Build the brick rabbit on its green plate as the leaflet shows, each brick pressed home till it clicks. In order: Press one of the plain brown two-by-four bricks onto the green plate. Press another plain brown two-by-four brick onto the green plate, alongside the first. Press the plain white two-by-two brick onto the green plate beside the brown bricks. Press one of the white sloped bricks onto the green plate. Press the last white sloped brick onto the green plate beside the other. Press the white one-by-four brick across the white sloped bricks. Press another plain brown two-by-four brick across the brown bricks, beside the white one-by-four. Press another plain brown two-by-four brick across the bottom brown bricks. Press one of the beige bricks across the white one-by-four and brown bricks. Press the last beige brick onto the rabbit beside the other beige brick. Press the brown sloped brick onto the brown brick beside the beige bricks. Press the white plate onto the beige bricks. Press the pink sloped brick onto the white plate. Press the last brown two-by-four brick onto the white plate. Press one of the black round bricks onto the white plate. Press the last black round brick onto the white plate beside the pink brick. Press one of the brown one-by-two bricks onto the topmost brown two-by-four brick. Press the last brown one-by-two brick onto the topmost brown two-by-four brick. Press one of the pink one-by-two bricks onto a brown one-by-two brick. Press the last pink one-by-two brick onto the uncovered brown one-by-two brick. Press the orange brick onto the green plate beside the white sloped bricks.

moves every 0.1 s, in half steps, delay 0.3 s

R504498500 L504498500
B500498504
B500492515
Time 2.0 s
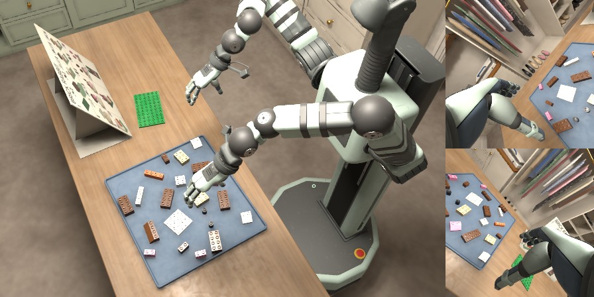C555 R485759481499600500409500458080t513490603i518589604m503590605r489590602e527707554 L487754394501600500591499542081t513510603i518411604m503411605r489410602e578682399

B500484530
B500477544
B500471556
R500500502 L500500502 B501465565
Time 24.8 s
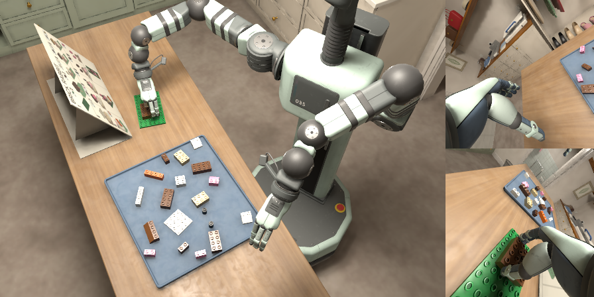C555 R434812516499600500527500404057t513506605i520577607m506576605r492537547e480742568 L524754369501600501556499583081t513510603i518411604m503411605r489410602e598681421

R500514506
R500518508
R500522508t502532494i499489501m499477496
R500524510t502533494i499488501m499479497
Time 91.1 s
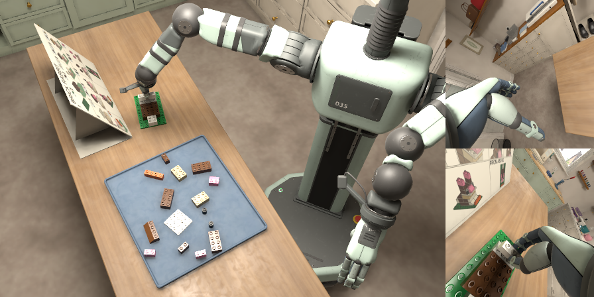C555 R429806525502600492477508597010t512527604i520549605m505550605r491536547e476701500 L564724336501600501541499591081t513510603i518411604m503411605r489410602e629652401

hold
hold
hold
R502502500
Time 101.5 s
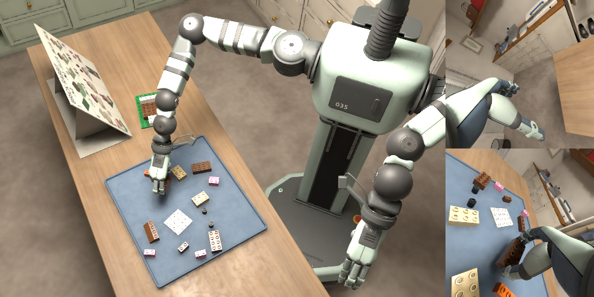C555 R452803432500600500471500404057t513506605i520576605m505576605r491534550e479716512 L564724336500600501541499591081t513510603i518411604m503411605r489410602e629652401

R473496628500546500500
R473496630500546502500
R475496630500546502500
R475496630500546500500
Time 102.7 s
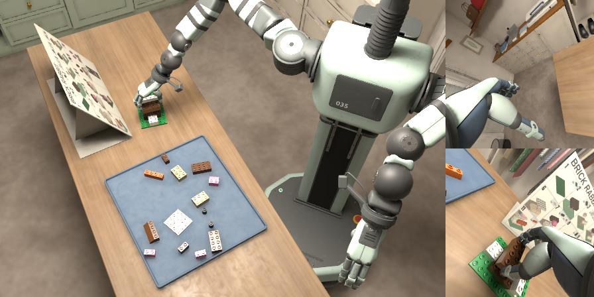C555 R434802510501600499405500469057t513506605i520576605m505576605r491536547e503703540 L564724337500600501541499591081t513510603i518411604m503411605r489410602e628652400

hold
hold
R504498500
hold
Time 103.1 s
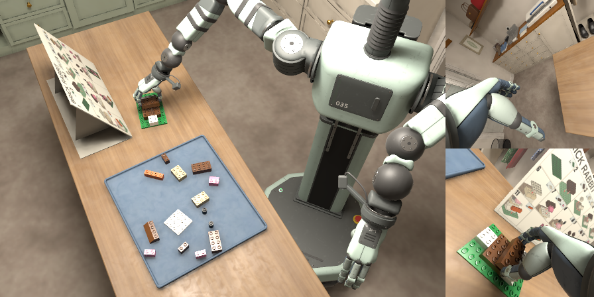C555 R432806516500600499403500475057t512506605i520576605m505576605r491536547e502706541 L564724336501600501541499591081t513510603i518411604m503411605r489410602e628652400

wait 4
R502500502
R500504506500498500500
R498506508
R496506508498496500500
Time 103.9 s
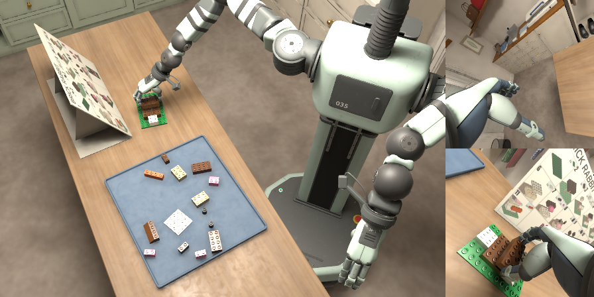C555 R432806516500600499403500475057t512506604i520576605m505576605r491536547e502706541 L564724336500600501541499591081t513510603i518411604m503411605r489410602e628652400

R498506506
R500504504
R502504502
R502506502
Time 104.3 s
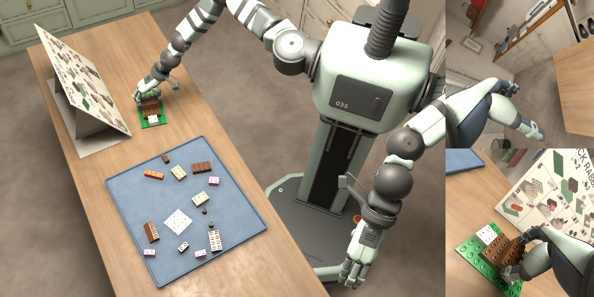C555 R431807517500600499403500474057t512506604i520576605m505576605r491536547e502707540 L564724336500600501541499591081t513510603i518411604m503411605r489410602e628652400

R502508502
R504512502
R504514504
R504518504
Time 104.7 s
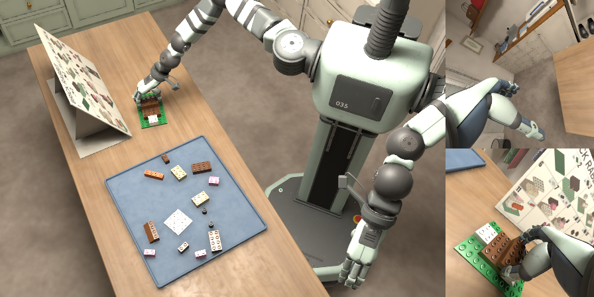C555 R431808518500600498404500473057t512506604i520575605m505576605r491536547e501708540 L564724336500600501541499591081t513510603i518411604m503411605r489410602e628652400

R504522504
R504524504
R504522506
hold
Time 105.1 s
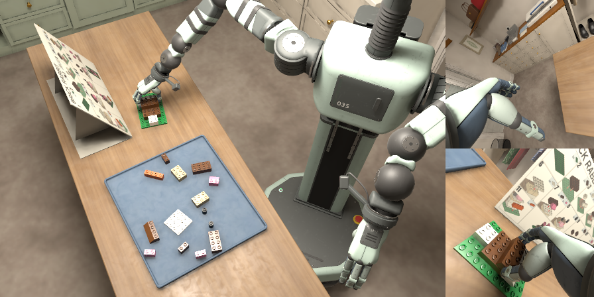C555 R431809518499600498404499473057t512505604i520575605m505575605r491536547e501709540 L565724336500600501541499591081t513510603i518411604m503411605r489410602e628652400

hold
hold
R504510502t502527496i499486499m500487498
R504502500t500508500i500496500m500496500
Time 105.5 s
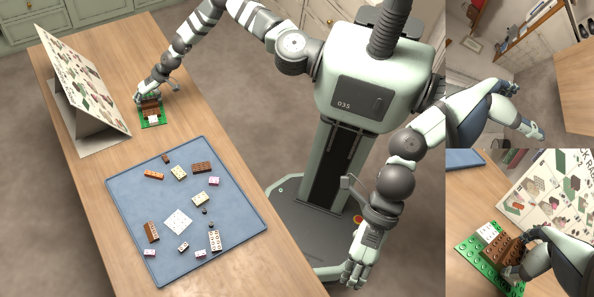C555 R431810517499600498404498473057t512505604i520575605m505575605r491536547e500709539 L565724336500600501541499591081t513510603i518411604m503411605r489410602e628652400

R502500498t500499500i500501500m500500501
Rm500501500
R504500500t501500500i500501500
R504496500500500500500t501500500i500501500m500501500
R504484500t500498500i500503500m500503500
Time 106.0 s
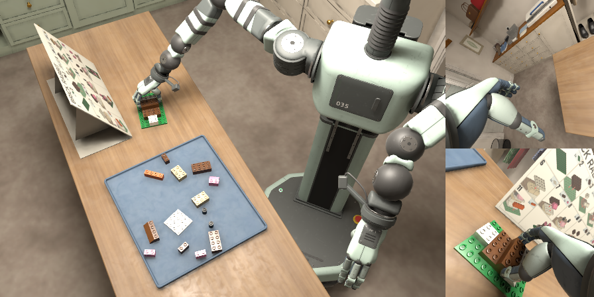C555 R431809517500600499404500473060t512504604i520576605m505576605r491536547e500708539 L564724336501600501541499591081t513510603i518411604m503411605r489410602e628652400

R504474502t500494500i500507500m500507500r500499503
R502468502t500491500i500509500m500509500r500499504
R502470500r500499505
Rt501497500m500503500r500499505
